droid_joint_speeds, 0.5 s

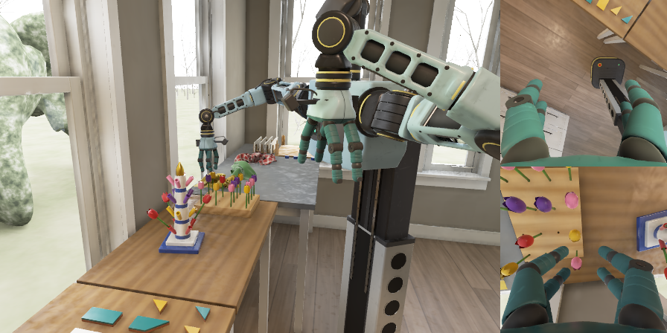R joints 35 98 -57 89 -76 70 112, 351 -553 213, -1 11 -99, 54 84 9, 40, tips 19 -28 131, 19 28 131, -19 29 132, -19 -29 131. L joints 106 91 -73 132 -66 114 -44, 296 331 450, 0 0 -100, 0 -100 0, 112, tips 19 66 131, 19 -66 131, -19 -66 131, -19 66 131. Torso joints 812. Base. Camera 607 854 604, -29 -92 -26, -95 30 1

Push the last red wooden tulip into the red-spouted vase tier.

[0.00, 0.25, -0.55, -0.08, 0.19, -0.50, -0.72, 0.64, 0.000, 0.000, 0.000, 0.000, 0.000, 0.000, 0.000, 0.000, 0.000, 0.000, 0.000, 0.000, 0.00, 0.00, 0.00, 0.00, 0.00, 0.00, 0.00, 0.00, 0.000, 0.000, 0.000, 0.000, 0.000, 0.000, 0.000, 0.000, 0.000, 0.000, 0.000, 0.000, -0.001, 0.000, 0.000, 0.000]
